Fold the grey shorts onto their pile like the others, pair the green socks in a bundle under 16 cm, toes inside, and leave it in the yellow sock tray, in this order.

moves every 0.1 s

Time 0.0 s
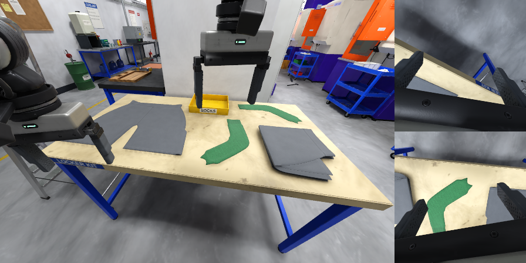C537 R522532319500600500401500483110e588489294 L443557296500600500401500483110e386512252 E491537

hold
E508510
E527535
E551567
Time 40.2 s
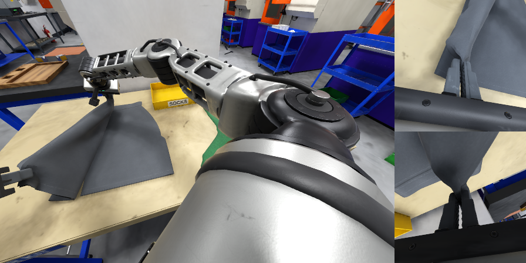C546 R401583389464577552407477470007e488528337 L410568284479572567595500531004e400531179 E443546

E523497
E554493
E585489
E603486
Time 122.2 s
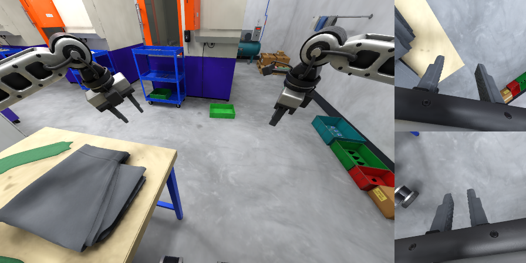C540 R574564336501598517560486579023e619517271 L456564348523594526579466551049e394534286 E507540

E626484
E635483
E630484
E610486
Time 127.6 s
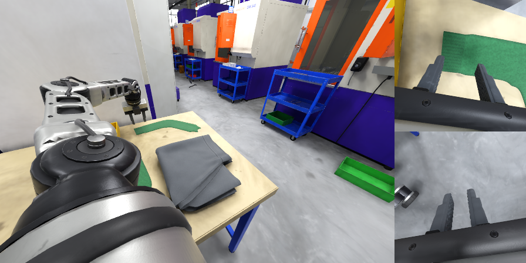C534 R631566251513598511598486510023e613520174 L422595412488597520587500550049e425530329 E554534

L496507500
hold
L500500500
hold
hold
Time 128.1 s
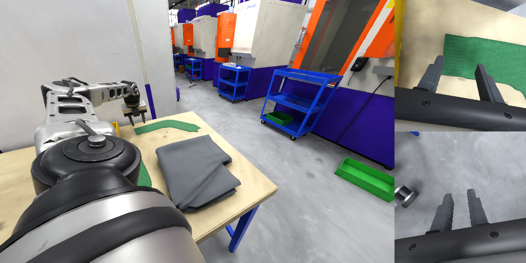C534 R631566251513598511598486510023e613520174 L421596412488597521587500549049e425530329 E554534

L501504501
L501509502500499500500
L501511503499498499500
L501511503499498499500
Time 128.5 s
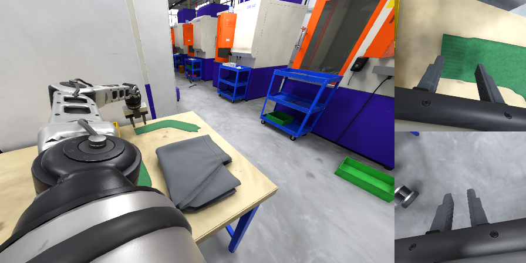C534 R631566251513598511598486510023e613520174 L422599412489597520586499551049e427531331 E554534

L501511503499498500500
L501511502499498499500
L501511502499498499500
L501510502500498499500
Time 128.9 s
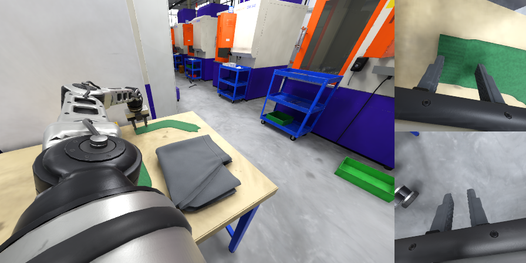C534 R631566251513598511598486510023e613520174 L422605414489598518585499553049e430533333 E554534

L501506502
hold
hold
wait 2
L500502500
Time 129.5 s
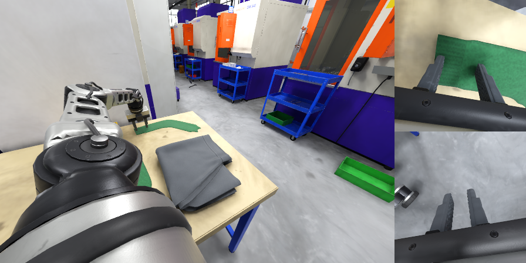C534 R631566251513598511598486510023e613520174 L422606414490598519584499554049e431533334 E554534

L500503500
L499503500
L499503501
L499503501
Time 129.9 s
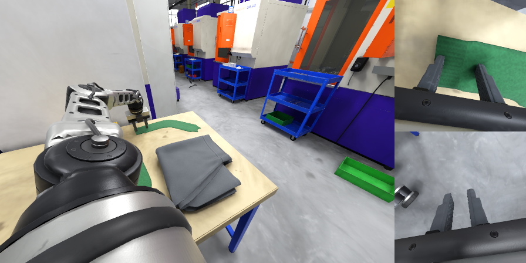C534 R631566251513598511598486510023e613520174 L422607414490598519584499554049e431534335 E554534

L500503501
L500503500
L500503500
hold
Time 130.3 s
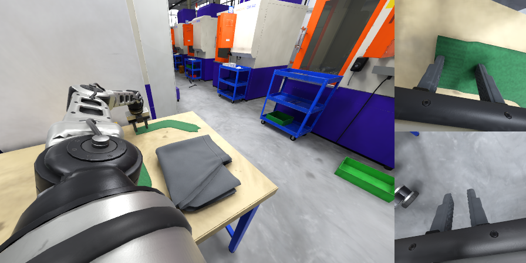C534 R631567251513598511598486510023e613520174 L422608414489598519584499554049e432534335 E554534

L500503501
hold
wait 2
L500503501500500500500
hold
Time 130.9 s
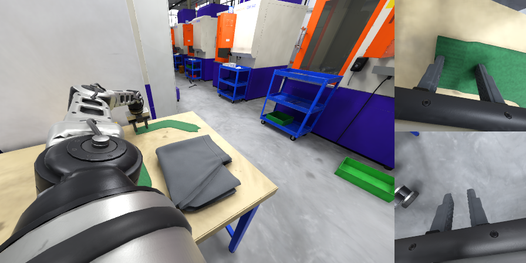C534 R631567251513598511598486510023e613520174 L422608415489598518584499554049e432534336 E554534

L500503500500500500495
hold
hold
hold
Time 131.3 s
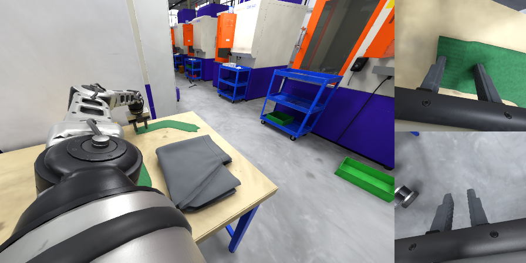C534 R631567251513598511598486510023e613520174 L422608414489598518584500554044e432534335 E554534

L501503501500500499495
hold
hold
hold
L501504501500500500494
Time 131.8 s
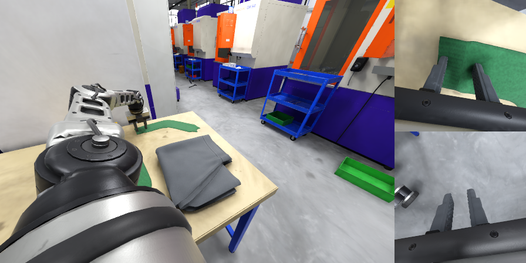C534 R631567251513598511598486510023e613520174 L422608415489598518584499554040e432534336 E554534

hold
L501503501
hold
L501503501500500499495
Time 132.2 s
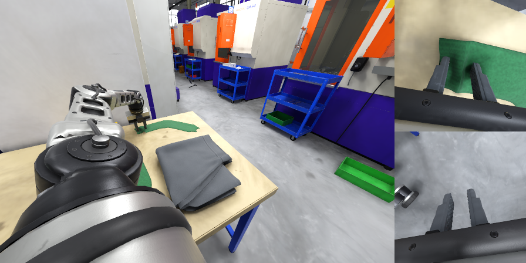C534 R631567251513598511598486510023e613520174 L422608415489598518584500554029e433534336 E554534

hold
hold
hold
L501503500501501500495
hold
